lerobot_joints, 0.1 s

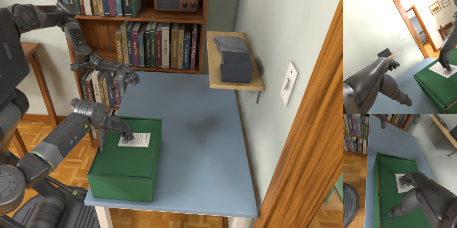R joints 54 32 -73 108 54 -64 18, 396 -13 911, -10 -4 -99, 58 81 -9, 90, tips 15 -5 124, 21 99 125, 4 99 126, -13 100 122, -28 99 105. L joints 18 76 -54 136 -26 -39 98, 397 214 1001, 54 -26 -80, -79 17 -59, 96, tips 15 12 123, 21 -105 124, 4 -106 125, -13 -107 122, -27 -101 104. Torso joints 380. Base. Camera 653 -725 1623, -5 78 -62, 100 8 1
{"right_j1.pos": 54.3, "right_j2.pos": 31.5, "right_j3.pos": -73.5, "right_j4.pos": 107.5, "right_j5.pos": 54.1, "right_j6.pos": -63.8, "right_j7.pos": 18.0, "right_grip.pos": 93, "right_thumb_x.pos": 14.9, "right_thumb_y.pos": -5.3, "right_thumb_z.pos": 124.3, "right_index_x.pos": 21.0, "right_index_y.pos": 99.4, "right_index_z.pos": 125.2, "right_middle_x.pos": 3.9, "right_middle_y.pos": 99.2, "right_middle_z.pos": 125.7, "right_ring_x.pos": -12.7, "right_ring_y.pos": 99.6, "right_ring_z.pos": 121.7, "right_little_x.pos": -28.4, "right_little_y.pos": 99.0, "right_little_z.pos": 105.2, "left_j1.pos": 17.8, "left_j2.pos": 76.5, "left_j3.pos": -54.2, "left_j4.pos": 136.4, "left_j5.pos": -26.0, "left_j6.pos": -39.1, "left_j7.pos": 98.1, "left_grip.pos": 100, "left_thumb_x.pos": 14.7, "left_thumb_y.pos": 12.4, "left_thumb_z.pos": 122.9, "left_index_x.pos": 21.3, "left_index_y.pos": -105.4, "left_index_z.pos": 124.3, "left_middle_x.pos": 4.0, "left_middle_y.pos": -106.0, "left_middle_z.pos": 125.3, "left_ring_x.pos": -13.0, "left_ring_y.pos": -107.1, "left_ring_z.pos": 121.8, "left_little_x.pos": -27.4, "left_little_y.pos": -101.1, "left_little_z.pos": 104.0, "t1.pos": 379.6, "forward.pos": 0.0, "left.pos": 0.0, "turn_left.pos": 0.0}

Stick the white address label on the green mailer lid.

{"right_j1.pos": 54.0, "right_j2.pos": 31.5, "right_j3.pos": -73.6, "right_j4.pos": 107.3, "right_j5.pos": 53.9, "right_j6.pos": -63.5, "right_j7.pos": 17.9, "right_grip.pos": 93, "right_thumb_x.pos": 14.9, "right_thumb_y.pos": -5.4, "right_thumb_z.pos": 124.3, "right_index_x.pos": 21.0, "right_index_y.pos": 99.5, "right_index_z.pos": 125.2, "right_middle_x.pos": 3.9, "right_middle_y.pos": 99.0, "right_middle_z.pos": 125.7, "right_ring_x.pos": -12.7, "right_ring_y.pos": 99.5, "right_ring_z.pos": 121.6, "right_little_x.pos": -28.3, "right_little_y.pos": 99.3, "right_little_z.pos": 105.3, "left_j1.pos": 17.8, "left_j2.pos": 76.4, "left_j3.pos": -54.2, "left_j4.pos": 136.4, "left_j5.pos": -26.0, "left_j6.pos": -39.1, "left_j7.pos": 98.1, "left_grip.pos": 100, "left_thumb_x.pos": 14.7, "left_thumb_y.pos": 12.6, "left_thumb_z.pos": 123.2, "left_index_x.pos": 21.3, "left_index_y.pos": -105.4, "left_index_z.pos": 124.3, "left_middle_x.pos": 4.1, "left_middle_y.pos": -106.2, "left_middle_z.pos": 125.3, "left_ring_x.pos": -12.9, "left_ring_y.pos": -107.0, "left_ring_z.pos": 121.9, "left_little_x.pos": -28.1, "left_little_y.pos": -104.3, "left_little_z.pos": 101.9, "t1.pos": 379.6, "forward.pos": 0.0, "left.pos": 0.0, "turn_left.pos": 0.0}
